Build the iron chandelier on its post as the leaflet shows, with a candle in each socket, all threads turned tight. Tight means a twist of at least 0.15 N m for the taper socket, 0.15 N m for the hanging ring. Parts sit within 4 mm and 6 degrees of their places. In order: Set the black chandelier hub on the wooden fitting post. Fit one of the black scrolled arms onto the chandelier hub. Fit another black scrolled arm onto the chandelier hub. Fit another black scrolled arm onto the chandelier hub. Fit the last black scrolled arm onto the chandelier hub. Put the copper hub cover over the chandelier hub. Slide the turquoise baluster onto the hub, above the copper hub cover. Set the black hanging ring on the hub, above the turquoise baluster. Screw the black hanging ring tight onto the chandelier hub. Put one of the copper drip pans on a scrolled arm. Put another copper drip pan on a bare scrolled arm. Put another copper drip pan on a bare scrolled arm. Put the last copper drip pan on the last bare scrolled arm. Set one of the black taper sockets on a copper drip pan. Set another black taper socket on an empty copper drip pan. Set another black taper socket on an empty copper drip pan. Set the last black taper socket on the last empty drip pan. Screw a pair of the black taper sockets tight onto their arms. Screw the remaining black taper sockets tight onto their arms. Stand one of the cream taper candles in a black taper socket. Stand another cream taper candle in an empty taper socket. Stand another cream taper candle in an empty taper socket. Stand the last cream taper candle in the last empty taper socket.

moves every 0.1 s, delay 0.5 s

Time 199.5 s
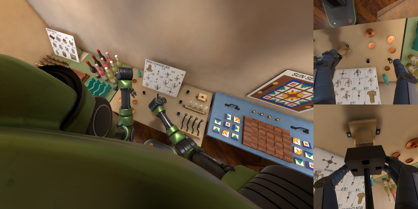C565 R502718354480589540408497461066t500459645i512542647m488542647e540650250 L443673356503600498417504556126t500575645i512426647m488426647e454656271

hold
hold
hold
hold
R500500499t500513499i500488499m500488499
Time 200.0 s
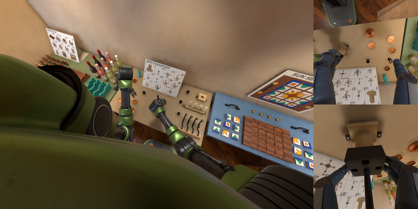C565 R503724353480589540408497461066t500459645i512542647m488542647e539650251 L443673356503600498417504556126t500575645i512426647m488426647e454656271

Rt500499500i500499500m500499500
Rt500498500i500501500m500501500
Rt500498500i500503500m500503500
Rt500497500i500504500m500504500
Rt500491500i500508500m500508500
R501500498t500486500i500512500m500512500
Rt500489500i500509500m500509500
hold
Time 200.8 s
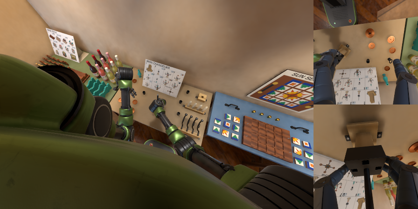C565 R502724354480589541408497461070t500457645i512544647m488544647e539649252 L443673357503600498417504556126t500575645i512426647m488426647e454656271

hold
R502494496
R504484492
R507473487
R510463483
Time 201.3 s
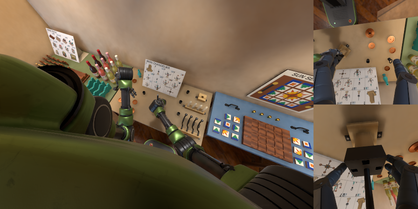C565 R503724354480589540408497461094t500444645i512555647m488555647e539649252 L443673357503600498417504556126t500575645i512426647m488426647e454656271

R519459481
R533460480
R542469480499508500500
R544482481496522500500
R540493484494535500500
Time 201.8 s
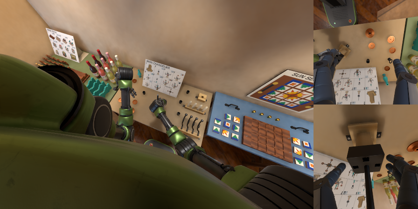C565 R504719351480589540408497461095t500443645i512556647m488555647e542651247 L443673357503600498417504556126t500575645i512426647m488426647e454656271

R535499486492543501500
R530502489492547502500
R527503490492549503500
R524504497495549506500
R521504508500548511500
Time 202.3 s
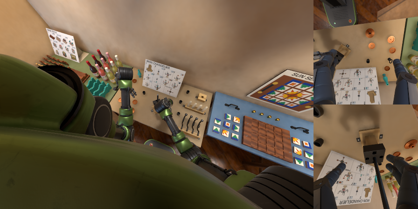C565 R517706344484590541404496473095t500443645i512556647m488556647e548654240 L443672357503600498417504556126t500575645i512426647m488426647e454656271

R518505517504546514500
R518506521507545517500
R519506519508545518500
R520506514507545518500
R521505507506545518500
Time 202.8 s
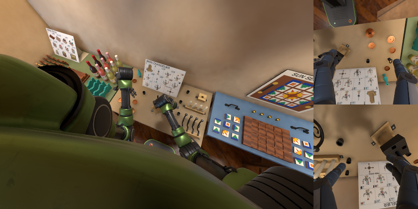C565 R530707341505593536408490538095t500443645i512556647m488556647e545651249 L443673357503600498417504556126t500575645i512426647m488426647e454656271

R522505501504546517500
R523505494502546517500
R524505489500547516500
R525505483498547515500
R525504477496547514500
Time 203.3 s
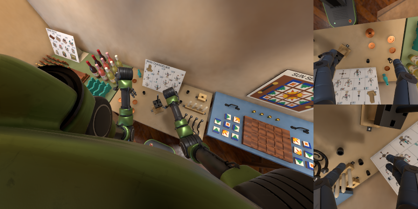C565 R537710349507591541454467582095t500443645i512556647m488556647e548649257 L443673357503600498417504556126t500575645i512426647m488426647e454656271

R526503470495547513500
R527503463493547512500
R527504459493547510500
R527504457493547508500
R526505462497548506500
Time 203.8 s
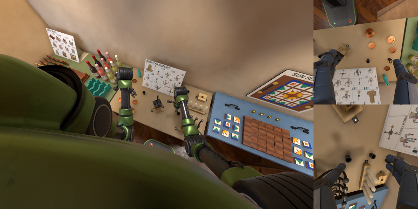C565 R546713346512593536522462590095t500443645i512556647m488556647e553650255 L443673357503600498417504556126t500575645i512426647m488426647e454656271

R525505472502548504500
R525506480506548502500
R526507484508548500500
R527507484508548498500
R529507484508547497500
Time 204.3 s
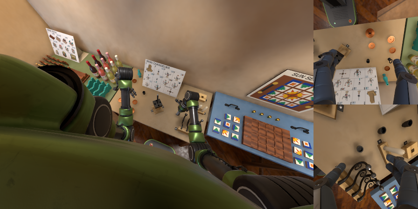C565 R557714331516597518578477557095t500443645i512556647m488556647e558654243 L443672357503600498417504556126t500575645i512426647m488426647e454656271

R529505485507542496500
R526504486506534496500
R520503489505524497500
R512502493503514498500
hold
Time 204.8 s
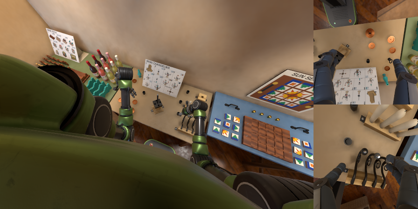C565 R568717323524596511597476493095t500443645i512556647m488556647e557656229 L443672357503600498417504556126t500575645i512426647m488426647e454656271

hold
hold
hold
R500499499 B500501500
B497509500
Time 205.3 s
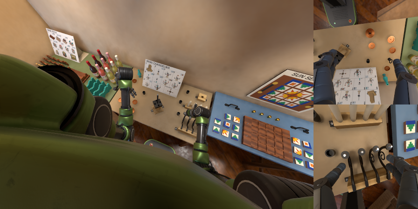C565 R577719319532595506585475454095t500443645i512556647m488556647e556656222 L443672357503600498417504556126t500575645i512426647m488426647e454656271

B493522500
B490533500
B489534500
B492526500
hold
hold
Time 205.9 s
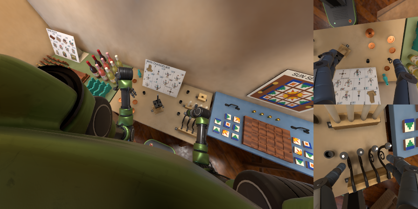C565 R576719318531595506585475453095t500443645i512556647m488556647e552656222 L442672357503600498417503556126t500575645i512426647m488426647e450656271

hold
hold
hold
hold
hold
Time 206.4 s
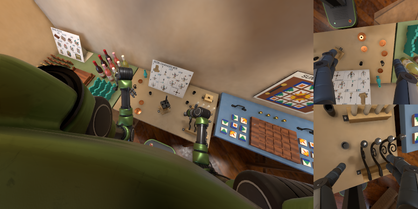C565 R581718318533594506584473453095t500443645i512556647m488556647e562656222 L446673357504600498417505556126t500575645i512426647m488426647e460656271

hold
hold
hold
hold
hold
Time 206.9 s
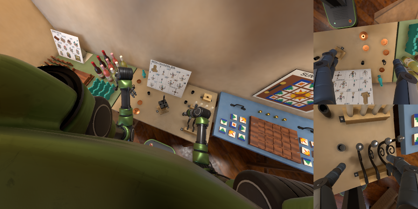C565 R577719318532595506585475453095t500443645i512556647m488556647e555656222 L442672357503600498417504556126t500575645i512426647m488426647e453656271

hold
R498500499t500502501
R498508499t500510501i500492500m500492500
R499518499t500513501i500489500m500489500
R499529498t500511500i500489500m500489500
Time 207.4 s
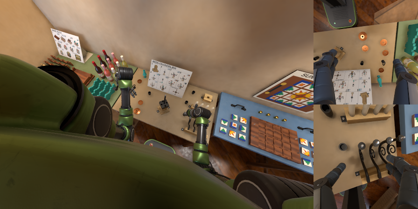C565 R577719318532595506585475453095t500443645i512556647m488556647e555656222 L443672357503600498417504556126t500575645i512426647m488426647e453656271

R499535498t500510500i500489500m500489500
R499533497t500510500i500489500m500488500
R499526497t500511500i500488500m500488500
R499516498t500512500i500488500m500488500
Rt500513500i500488500m500488500
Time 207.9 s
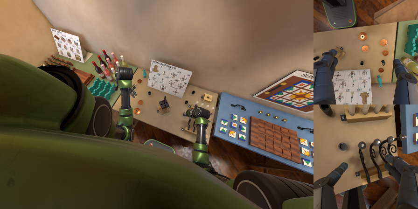C565 R577722318532595506585474453078t500453646i512548647m488548647e556656223 L443673357503600498417504556126t500575645i512426647m488426647e454656271

R499502499t500513500i500487500m500487500
Rt500503499i500498499m500498499
Rt500509497i500493498m500493498
Rt500504500i500496500m500496500
Rt500507498i500495499m500495499
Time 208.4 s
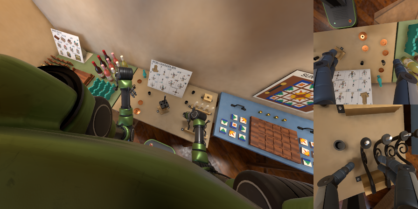C565 R577734318532594506585474453047t500468646i512532647m488532647e556656224 L443672357503600498417504556126t500575645i512426647m488426647e454656271

Rt500512496i500490498m500490498
Rt500499500i500498500m500499500
Rt500502500i500498500m500498500
Rt500493503i500502502m500503502
hold
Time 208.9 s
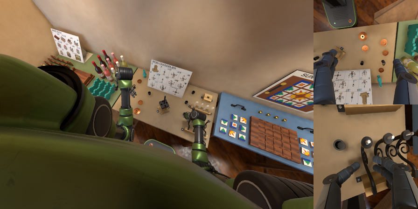C565 R577734318532595506585474453025t500480645i512522646m488522646e556656224 L443672357503600498417504556126t500575645i512426647m488426647e454656271

Ri500501501m500501501
hold
R500501499
R502509499
R505519500
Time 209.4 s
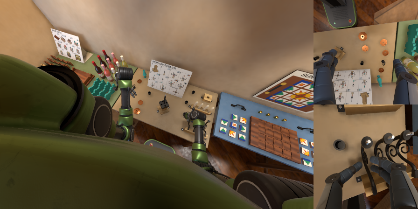C565 R577734318532595506585474453019t500482645i512518646m488519646e556656224 L443672357503600498417504556126t500575645i512426647m488426647e454656271

R506526500500500501500
R506528501
R506528500
R504525500
R503518499
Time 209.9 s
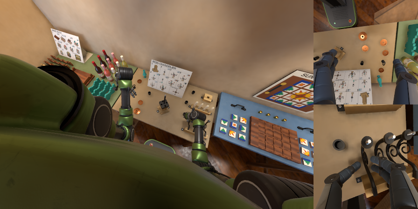C565 R577736318532595506585474453022t500480645i512519647m488519647e557656225 L443672357503600498417504556126t500575645i512426647m488426647e454656271

hold
hold
hold
hold
Rt500505500i500494500m500495500
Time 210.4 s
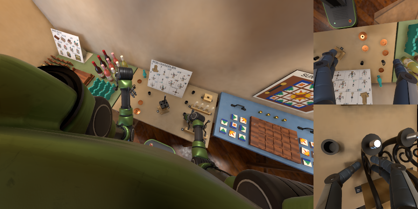C565 R579747318531595506585475453022t500480645i512519647m488519647e558656230 L443672357503600498417504556126t500575645i512426647m488426647e454656271

hold
Rt500505500m500495500
Rt500505500i500494500m500494500
Rt500505500i500494500m500495500
Rt500505500i500494500m500494500
Rt500505500i500494500m500494500
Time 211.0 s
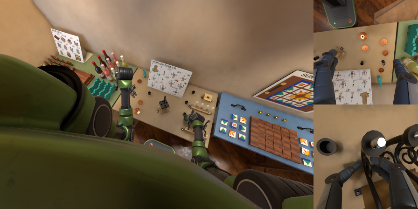C565 R580748318531595506585475453016t500483646i512516647m488516647e558656230 L443672357503600498417504556126t500575645i512426647m488426647e454656271

Rt500505500i500495500m500494500
Rt500505500i500498500m500495500
Rt500507496i500493496m500495497
Rt500514492i500486493m500489494
Rt500521487i500480489m500483490
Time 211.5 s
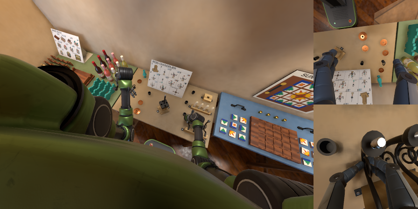C565 R580748318531595506585475453002t500490646i512508647m488509647e558656230 L443672357503600498417504556126t500575645i512426647m488426647e454656271

Rt500519489m500485491
Rt500517491i500483491m500485492
R500497500t500512494i500487494m500489495
R500493499
R500486499
R500478499
R500473499
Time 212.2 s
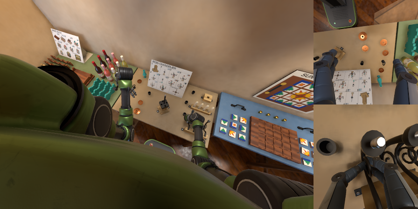C565 R579748318531595506585475453000t500494644i512506646m488505646e558656230 L443672357503600498417504556126t500575645i512426647m488426647e454656271

R500472499t500514493i500485493m500487494
R500477499t500516491i500483491m500486492
R500485499t500518490i500482491m500484491
hold
hold
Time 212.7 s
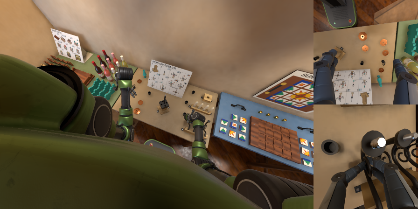C565 R579743318531595506585475453000t500494644i512506646m488505646e557656227 L443672357503600498417504556126t500575645i512426647m488426647e454656271

hold
R486493497500495500500
R472486495500490499500
R455479494501482499500
R444475494501474499500
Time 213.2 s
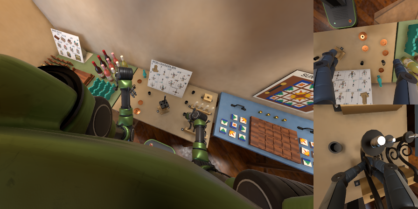C565 R580737318531595506585475453000t500494644i512505646m488505646e557656226 L443672357503600498417504556126t500575645i512426647m488426647e454656271

R437474496501466500500
R434475499502460500500
R434477503502456501500
R435479506502453501500
R436480510502450501500
R438482512502449501500
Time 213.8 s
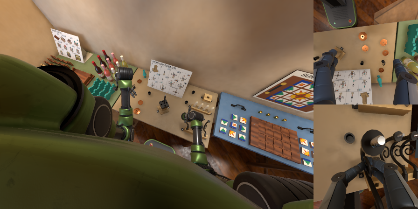C565 R565731317530594514593474473000t500494644i512505646m488505646e556656220 L443672357503600498417504556126t500575645i512426647m488426647e454656271

R440485513502449502500
R442487515501449502500
R443488518501449502500
R444490520501449502500
R444491523501449503500
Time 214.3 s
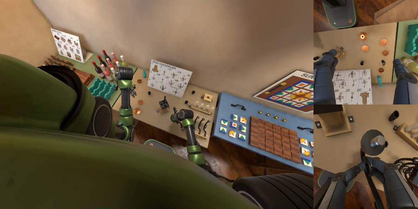C565 R538722320516593532591474532000t500494644i512505646m488505646e556656223 L443672357503600498417504556126t500575645i512426647m488426647e454656271

R445494525500450503500
R445497529500451503500
R448500530500454502500
R458503528500461502500
R470506523500470501500
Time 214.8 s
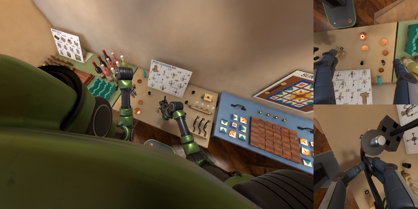C565 R514718327489593536547473584000t500494644i512505646m488505646e551654241 L443672357503600498417504556126t500575645i512426647m488426647e454656271

R484504514500482501500
R493501506
R499499501
hold
hold
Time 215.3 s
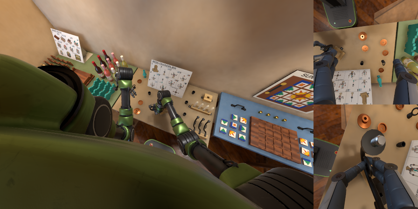C565 R493718338466592521488474596000t500494644i512505646m488505646e539643266 L443673356503600498417504556126t500575645i512426647m488426647e454656271

hold
hold
hold
hold
R501498499t500517491m500483491
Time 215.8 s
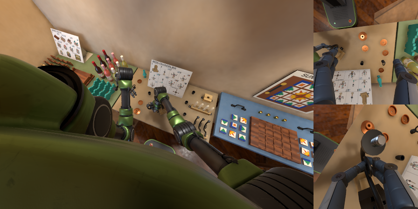C565 R490719341464592517478474594000t500494644i512505646m488505646e537640271 L443672356503600498417504556126t500575645i512426647m488426647e454656271

hold
hold
R501499499
hold
hold
hold
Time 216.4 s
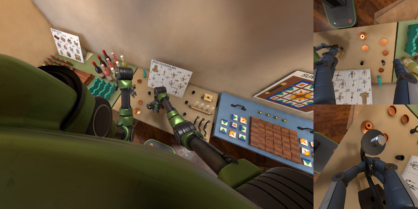C565 R490719341464592517478474594000t500494644i512505646m488505646e537640271 L443673356503600498417504556126t500575645i512426647m488426647e454656271

R501502498
R501506497501500501500i500482490m500483490
R501507497
R501506497
R501504498
R501503498
R501503499
R501503499
R501503499
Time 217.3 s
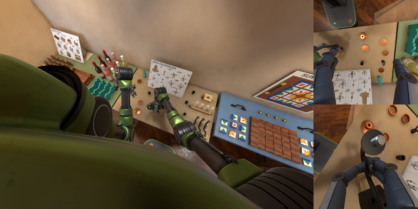C565 R490721341463591517478473594000t500494644i512505646m488505646e537640271 L443673356503600498417504556126t500575645i512426647m488426647e454656271

R501504499
R500505498
R500507498501501499500
R500509498501501498500
R500510498501500498500
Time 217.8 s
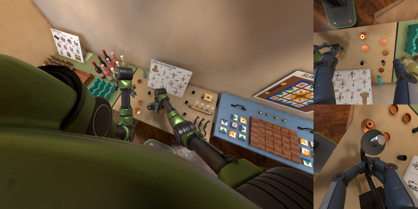C565 R490723341463591517478473594000t500494644i512505646m488505646e537640271 L443673356503600498417504556126t500575645i512426647m488426647e454656271

R501510498501500498500
R501510498501500498500
R501508499501500498500
R500506499501500498500
hold
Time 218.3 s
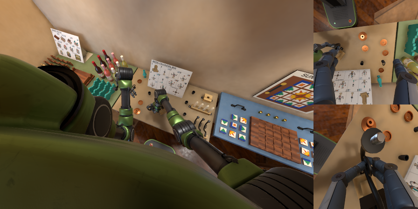C565 R490727341464592518478473594000t500494644i512505646m488505646e536639273 L443673356503600498417504556126t500575645i512426647m488426647e454656271

hold
hold
hold
Rt500509496i500491496m500491496
R501499499t500499500i500499500m500499500
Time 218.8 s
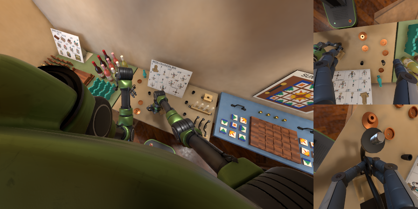C565 R490731341467592519477472593000t500494644i512505646m488505646e535637274 L443673356503600498417504556126t500575645i512426647m488426647e454656271

Rt500498500i500501500m500502500
Rt500497500i500503500m500503500
Rt500497500i500504500m500504500
Rt500492500i500510500m500509500
Rt500488500i500511500m500513499
Rt500489500i500510500m500511500
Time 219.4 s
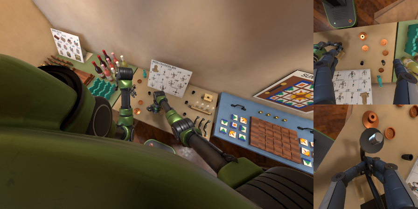C565 R490731341467592519477472593000t500492645i512505646m488506646e535637275 L443673356503600498417504556126t500575645i512426647m488426647e454656271

Rt500495500m500506500
Rt500499501
R502493498t500501501
R503482497
R505472495
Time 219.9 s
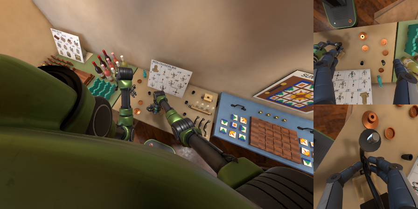C565 R490731341467592519477472593019t500480645i512516646m488518646e535637275 L443673356503600498417504556126t500575645i512426647m488426647e454656271

R507465494
R514463492500505500500
R526463489500514500500
R540470484500523500500
R554481480500530499500
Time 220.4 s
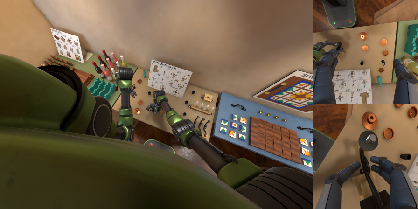C565 R491727341467592519477472593023t500479646i512519646m488519646e536640271 L443673356503600498417504556126t500575645i512426647m488426647e454656271

R562492477500535499500
R567500476499538499500
R568504476499540499500
R567507477499541499500
R567508477499542499500
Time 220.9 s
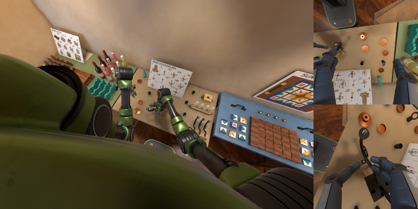C565 R502714337472593526497472596023t500479646i512519646m488519646e545648257 L443673356503600498417504556126t500575645i512426647m488426647e455656271

R567509477499542499500
R566510477499543499500
R566510478499543499500
R566510478499542499500
R567509478499542499500
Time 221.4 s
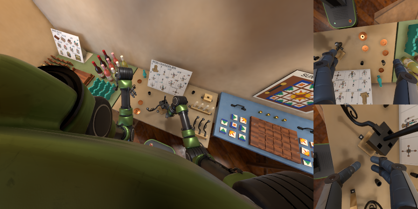C565 R530715328491593535548473583023t500479646i512519646m488519646e554655238 L443672357503600498417504556126t500575645i512426647m488426647e454656271

R567509478499541499500
R567509479499540499500
R567509479499539499500
R567509479499537499500
R567508479499535499500
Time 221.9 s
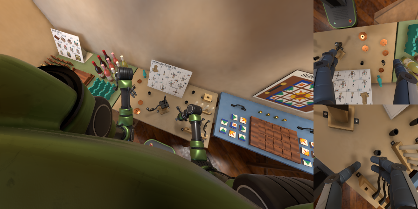C565 R558719320512594532587474542023t500480646i512519646m488519646e556656224 L443672357503600498417504556126t500575645i512426647m488426647e454656271

R568508479500533499500
R568507479500530499500
R566506479500526500500
R560505481499521500500
R551504484499516499500
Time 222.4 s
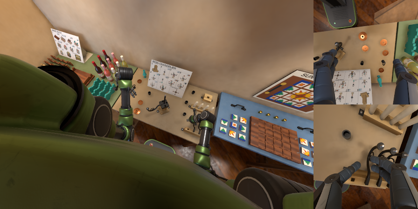C565 R586723311527595519596475491023t500480646i512519646m488519646e555656220 L443672357503600498417504556126t500575645i512426647m488426647e454656271

R537503489499510499500
R521502493
R509500497500502499500
hold
hold
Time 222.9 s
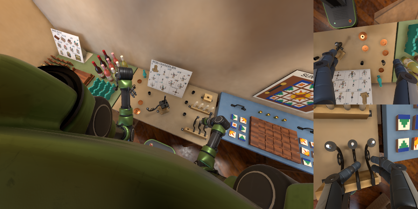C565 R611726303531595508587475458023t500480646i512519646m488519646e557656224 L443672357503600498417504556126t500575645i512426647m488426647e454656271

hold
R500499499
B500501500
B500508500
B500522500
